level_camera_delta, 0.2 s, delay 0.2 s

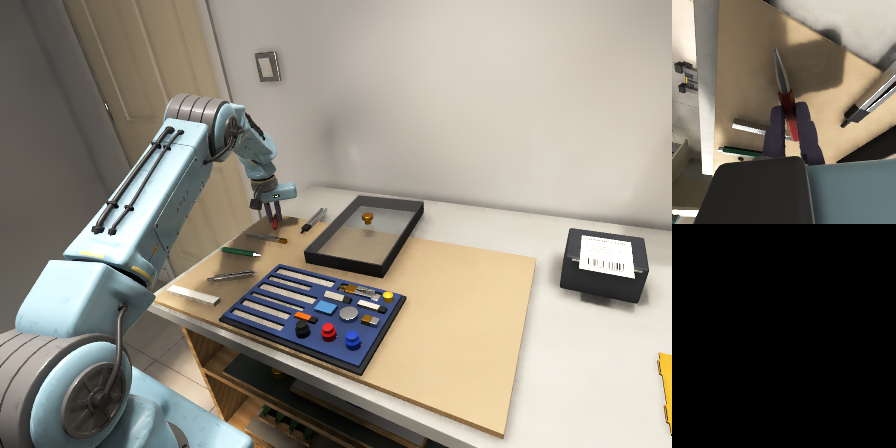R -232 453 912, 1 100 0, 99 -1 12, 12. Base. Camera 499, -6 48 88, 99 12 0

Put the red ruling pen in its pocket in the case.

R520461429501567501488 B500500500
